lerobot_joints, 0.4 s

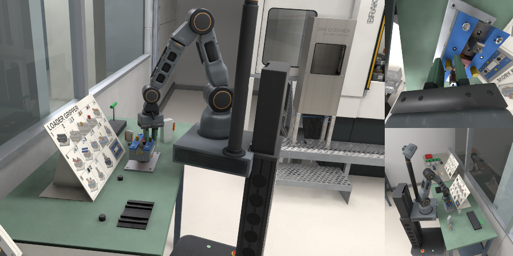R joints -31 12 142 0 26 -104, 301 145 978, 0 0 -100, 71 70 0, 23. Torso joints 591. Base. Camera -262 1348 1516, 28 -89 -34, -94 -32 6
{"j1.pos": -31.1, "j2.pos": 12.3, "j3.pos": 141.7, "j4.pos": 0.1, "j5.pos": 26.1, "j6.pos": -103.6, "grip.pos": 24, "t1.pos": 591.2, "forward.pos": 0.0, "left.pos": 0.0, "turn_left.pos": 0.0}

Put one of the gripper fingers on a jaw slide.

{"j1.pos": -24.9, "j2.pos": 7.7, "j3.pos": 137.9, "j4.pos": 0.0, "j5.pos": 34.4, "j6.pos": -100.8, "grip.pos": 61, "t1.pos": 591.2, "forward.pos": 0.2, "left.pos": 0.0, "turn_left.pos": 0.0}
